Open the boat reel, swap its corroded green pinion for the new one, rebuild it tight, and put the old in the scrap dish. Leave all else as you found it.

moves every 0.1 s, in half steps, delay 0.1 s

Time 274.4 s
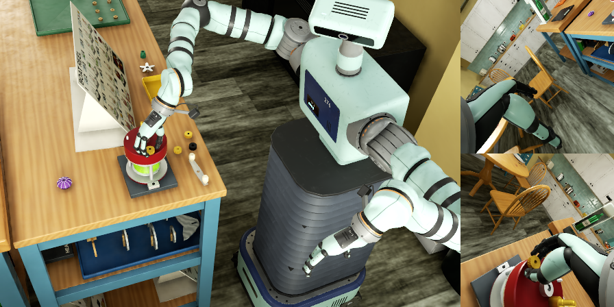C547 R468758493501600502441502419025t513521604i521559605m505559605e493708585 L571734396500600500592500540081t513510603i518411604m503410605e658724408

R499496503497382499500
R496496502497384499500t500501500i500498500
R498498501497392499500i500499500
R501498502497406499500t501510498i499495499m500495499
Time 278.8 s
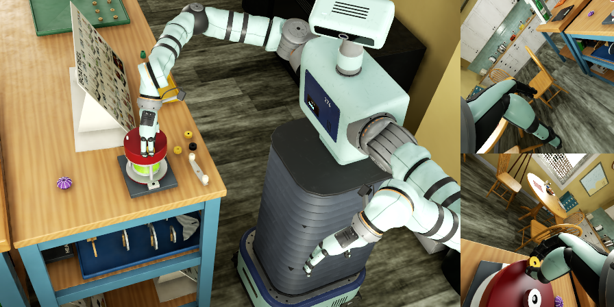C547 R467758493500600501463501407017t513526604i520554605m505556605e493709586 L572734396500600500592500540081t513510603i518411604m503410605e658724408

R504498503500612500500t500507498i499496499m500496499
R501498502500616500500t502508498i499495499m500494498
R501498502501618502500
R502498504501618502500t502510497i498493498m500492498
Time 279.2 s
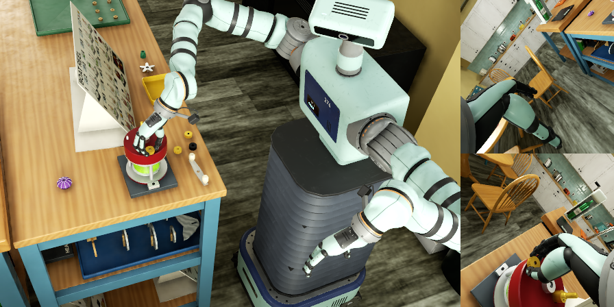C547 R467758492501600499405501469018t513526604i521555605m505557605e496697573 L571734396500600500592500540081t513510603i518411604m503410605e658724408

R502498504503618501500t502513495i498491497m500491497
R502498504503616501500t501512496i498492497m500492497
R502498504503610501500t500506499i499496499m500497499
R502496504503598501500t499500500i500501500m500501500
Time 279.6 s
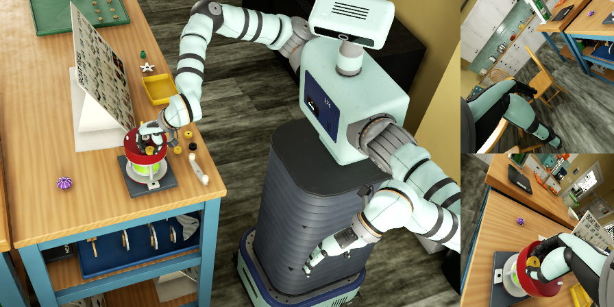C547 R467758492501600499415501553017t514525604i520555605m505556605e504691550 L571734395500600500592500540081t513510603i518411604m503410605e658724408

R505496504503538501500t499499500i500502500m500502500
R505498504501460502500t499499500i500502500m500503500
R504498507500412500500t500498500i500502500m500503500
R501496506500390500500t500498500
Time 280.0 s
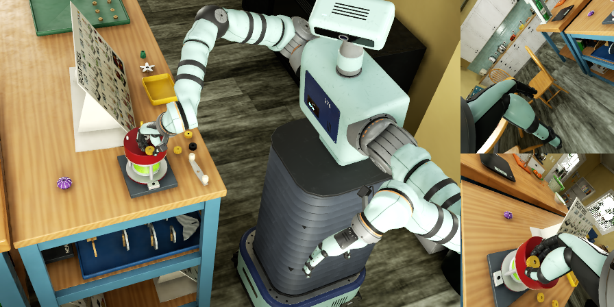C547 R467758492500600500409500541022t513524604i521558605m505559605e502691554 L571734396500600500592500540081t513510603i518411604m503410605e658724408

R502496504500384500500m500501500
R501498502500382500500i500501500m500498500e467540605
R501498502499382498500t500499500m500498500
R500496504499382498500
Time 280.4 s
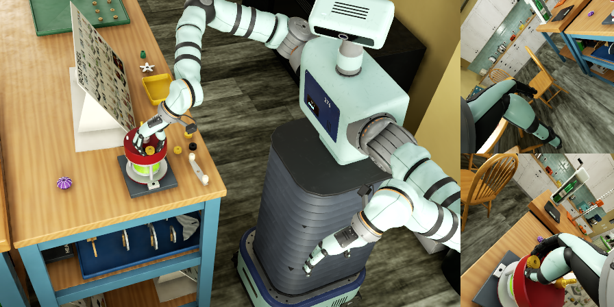C547 R468758492501600501411501454024t513522604i521559605m505559605e495698577 L571734396500600500592500540081t513510603i518411604m503410605e658724408

R498496505500386500500t500498500
R498496505498388501500
R497498504497388499500t500499500
R496498502499386498500t500499500i499500500
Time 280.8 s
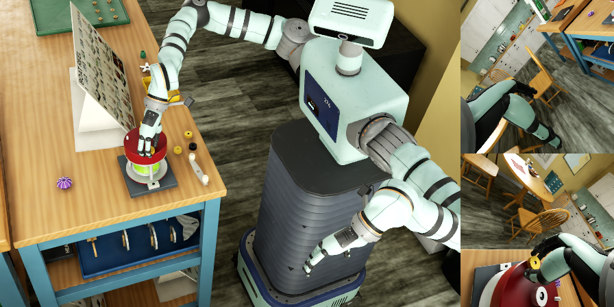C547 R467758493500600501467501405026t513521604i521559605m505559605e493707586 L571734396500600500592500540081t513510603i518411604m503410605e658724408

R498498501499390498500t500501500i499497500m500498500
R501498502497400499500t500507499i499496499m500497499
R503498501497454499500t500501500i500498500m500498500
R504498503500532500500t500503500i500498500m500498500
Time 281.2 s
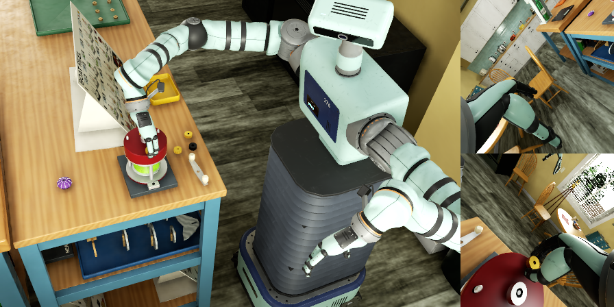C547 R467758493501600500540500408021t513523604i520556605m505557604e491720576 L571734395500600500592500540081t513510603i518411604m503410605e658724408

R503496505501586502500t501512497i499494499m500494499
R503496505501608502500t502520493i499490497m500491496e507442553
R504496503498612501500t502520493i499489497m500489496
R504496503498612501500t502521492i498488496m499487495
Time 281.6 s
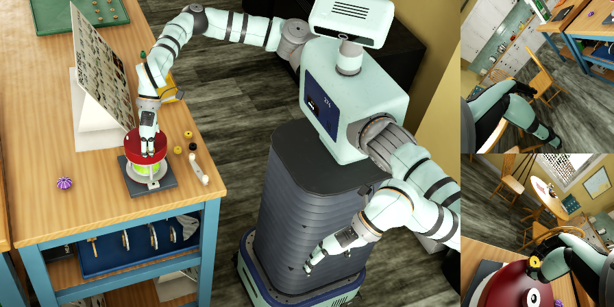C547 R467758493500600501467501405017t513526603i520555605m505556605e493709586 L572734396500600500592500540081t513510603i518411604m503410605e659724408

R504496503500614500500t502522491i498488496m499487494
R503496501498616501500t503521491
R503496501499616503500t503520492m500487495
R503496501501618502500t503519492i498489496m500488495e529448395
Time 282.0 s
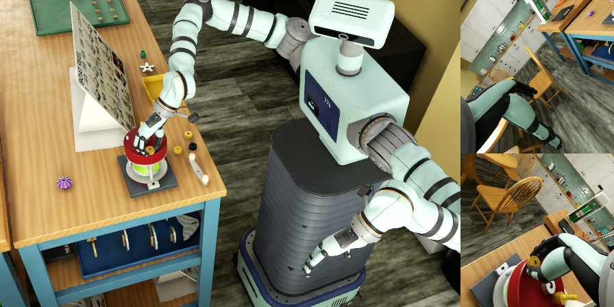C547 R467758493501600500407501465016t513527603i520555605m504556604e496696574 L571734396500600500592500540081t513510603i518411604m503410605e658724408

R501496502501618502500t503518493m500489496
R501496502501618502500t502516494i498490497m500490496
R502496504503612501500t501509498i499495499m500495499
R502496504503602501500t499500500i500500501m500501500
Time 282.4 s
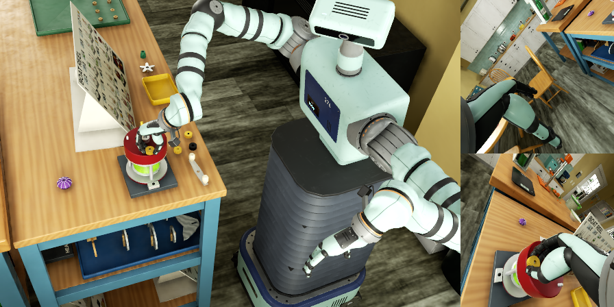C547 R467758492501600499413501550016t514526603i520555605m504555604e504690551 L571734395500600500592500540081t513510603i518411604m503410605e658724408

R502494504502552504500t499500500i500501500
R503496505501474502500t499499500i500501500m500502500
R502498508500418500500t500498499i500502499m500502499
R501496506500394500500m500502500
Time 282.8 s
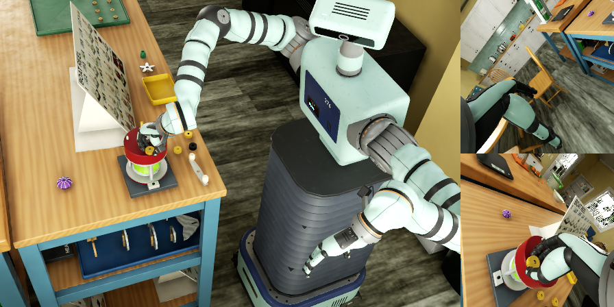C547 R467758492501600500415500553020t513525604i521557605m504558605e506689547 L571734395500600500592500540081t513510603i518411604m503410605e658724408

R502496504500386500500m500501500
R501496502497382499500m500499500
R501498502497382499500
R500496504498384501500
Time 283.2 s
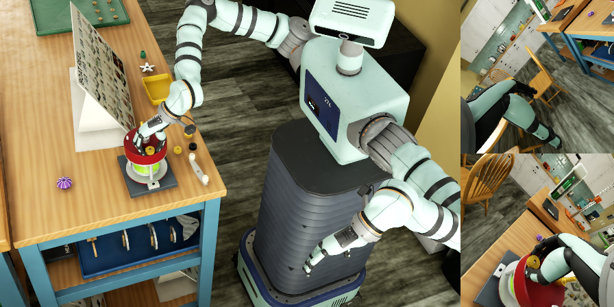C547 R468758493501600500405501469023t513523603i521559605m504559605e497694570 L571734396500600500592500540081t513510603i518411604m503410605e658724408

R500496504498384501500i500499500
R499496503499386498500
R497496504499388498500t500500501
R497498504498386501500
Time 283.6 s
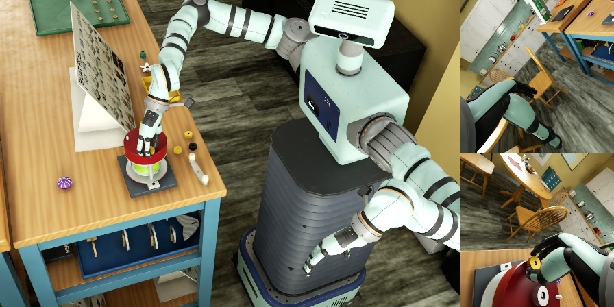C547 R467758493501600502463502407022t513524603i521558605m504558605e493706585 L571734396500600500592500540081t513510603i518411604m503410605e659724408

R498498501497388499500i499497501m501497501
R500498500497396499500t500501501
R503498501498422501500t500498500i499501500m501501500
R504498503498462501500t500509498i499497498m500497498
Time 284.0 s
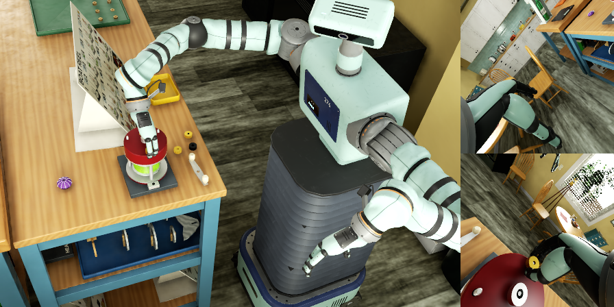C547 R467758493500600500541500409021t513523604i520556606m505556605e491719577 L571734396500600500592500540081t513510603i518411604m503410605e658724408

R502496504500490500500t501520493i499492497m500492496
Rt503527489i499488496m500488495
R504496503t503525490
R504496503501518502500t504530486i498485495m499486494
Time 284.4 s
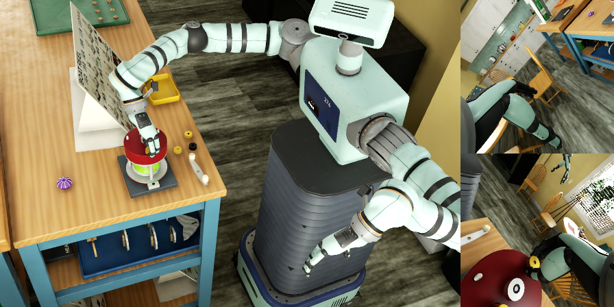C547 R467758493501600500550500413017t512526603i520555604m505555604e492720573 L571734396500600500592500540081t513510603i518411604m503410605e659724408

R504496503501556502500t505532484i497484494e497480547
R505496504500588500500t505531485i497484495m499486494
R505496504500606500500t505528488i498486496m500488496
R504496503500612500500t505526489i499487496m501489496
